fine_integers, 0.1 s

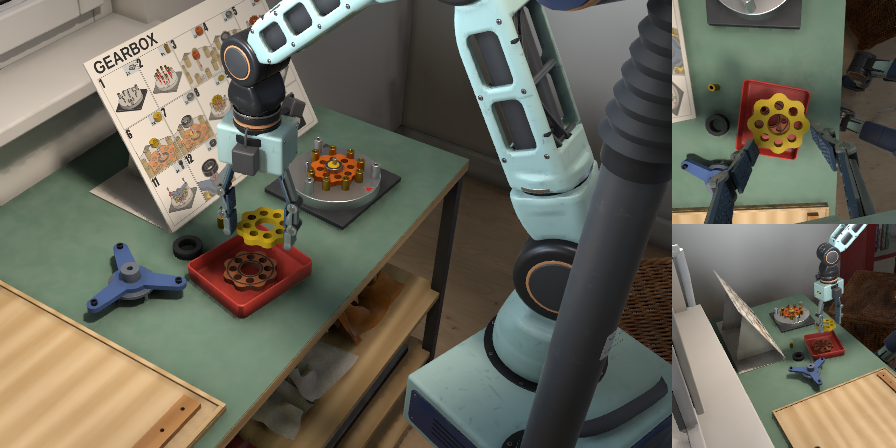R 451 134 114, -1 1 -100, -84 -54 0, 80. Base. Camera -346 660 903, 59 -50 -63, -62 -78 4
45062,13354,11416,-27533,15044,160,7996,0,0,0

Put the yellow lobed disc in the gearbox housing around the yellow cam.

47597,8516,11400,-27554,15063,71,7018,-12,10,-1
